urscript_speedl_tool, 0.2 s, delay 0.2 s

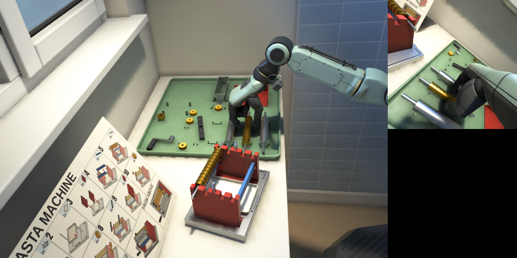R 100 672 922, 12 99 -3, -98 12 18, 15, tips 19 32 149, 21 80 150, 8 53 90, -13 48 80. Base. Camera 720, -7 59 81, 99 11 0

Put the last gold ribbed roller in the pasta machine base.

speedl(in_tool([0.005, 0.000, 0.015, 0.00, 0.00, 0.00]), a=5)
rq_move(239)
set_thumb([0.001, 0.007, 0.000])
set_index([0.000, 0.023, 0.001])
set_middle([0.000, 0.000, 0.000])
set_ring([0.000, 0.000, 0.000])
set_base([0.000, 0.000, 0.00])
